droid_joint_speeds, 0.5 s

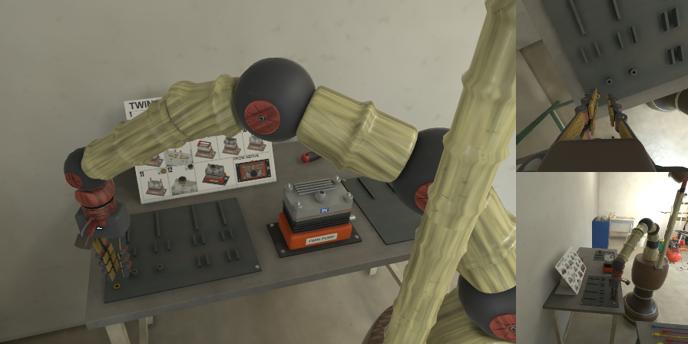R joints -61 38 25 62 0 56 74, 381 634 866, 0 -1 -100, -22 -98 1, 19. Torso joints 175. Base. Camera -275 417 1582, 80 -12 -59, -15 -99 0

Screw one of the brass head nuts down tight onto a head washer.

[-0.02, 0.08, -0.01, -0.06, 0.00, -0.02, -0.01, 0.85, 0.000, 0.000, 0.000, 0.000]
